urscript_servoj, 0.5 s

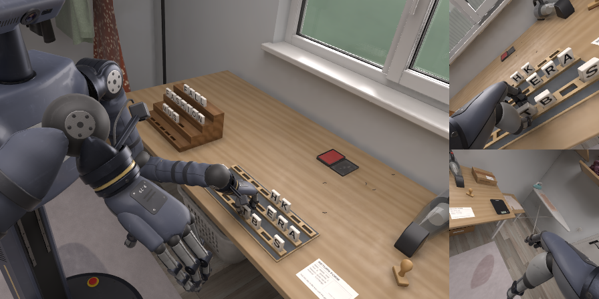R joints 102 50 -68 112 76 -98 58, 513 -203 1225, 0 0 -100, 100 0 0, 96, tips 15 -12 123, 21 106 124, 4 106 125, -13 107 122, -28 104 102. L joints 6 13 -5 105 -23 -90 60, 494 352 806, 4 7 -100, -53 -85 -8, 19, tips 15 -30 124, 24 -64 125, 6 -65 125, -10 -40 66, -21 -39 60. Torso joints 721. Base. Camera 680 -490 1646, -26 78 -58, 93 36 8
servoj([1.7792, 0.8812, -1.1794, 1.9601, 1.3339, -1.7141, 1.0096]) # right
rq_move(0) # right
set_thumb([0.015, -0.012, 0.123]) # right
set_index([0.021, 0.106, 0.124]) # right
set_middle([0.004, 0.106, 0.125]) # right
set_ring([-0.013, 0.107, 0.122]) # right
set_little([-0.028, 0.104, 0.102]) # right
servoj([0.1007, 0.2237, -0.0833, 1.8352, -0.4073, -1.5703, 1.0453]) # left
rq_move(203) # left
set_thumb([0.015, -0.030, 0.124]) # left
set_index([0.024, -0.064, 0.125]) # left
set_middle([0.006, -0.065, 0.125]) # left
set_ring([-0.010, -0.040, 0.066]) # left
set_little([-0.021, -0.039, 0.060]) # left
set_torso([0.721])
set_base([0.000, 0.000, 0.0000])

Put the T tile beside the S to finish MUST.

servoj([0.0980, 0.2221, -0.0835, 1.8282, -0.4091, -1.5609, 1.0496]) # left
rq_move(226) # left
set_thumb([0.015, -0.034, 0.125]) # left
set_index([0.024, -0.060, 0.125]) # left
set_middle([0.006, -0.060, 0.126]) # left
set_ring([-0.010, -0.040, 0.065]) # left
set_little([-0.021, -0.039, 0.059]) # left
set_base([0.000, 0.000, -0.0003])
